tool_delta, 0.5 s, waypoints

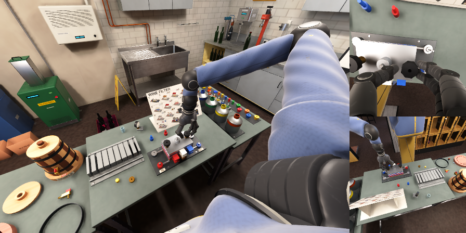R 72 621 523, 0 100 0, 85 0 53, 43, tips 0 -34 177, 15 32 178, -15 32 178. Base. Camera 773, 0 67 74, 100 0 0

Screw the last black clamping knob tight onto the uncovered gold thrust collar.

R499502500500500424488t500506500i500494500m500494500 B500500500
